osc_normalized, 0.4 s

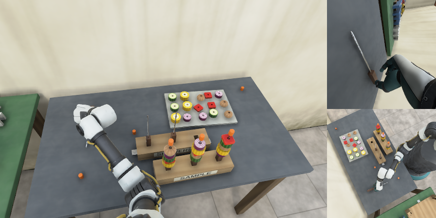R 626 -380 42, 55 -46 -69, 64 77 0, 17, tips 15 24 124, 15 68 125, 6 44 74, -10 40 66, -21 39 59. Base. Camera -8 -178 791, 44 -48 -76, -71 -70 4

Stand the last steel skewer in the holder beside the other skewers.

[-0.004, -0.003, -0.120, 0.013, 0.007, 0.001, 0.82, -0.001, 0.037, 0.000, 0.001, -0.027, 0.000, 0.000, 0.000, 0.000, 0.000, 0.000, 0.000, 0.000, 0.000, 0.000, 0.000, 0.000, 0.000]
